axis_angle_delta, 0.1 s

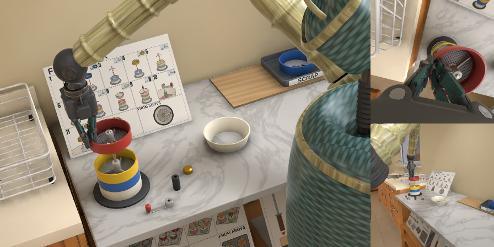R 812 22 217, 0 -1 -100, -55 -83 0, 8. Camera -258 927 1208, 51 -63 -58, -82 -56 -11

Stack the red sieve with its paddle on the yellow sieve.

position: 0.1 -0.1 -3.8; rotation: -0.62 -0.06 -0.78 0.1; gripper: 0.0
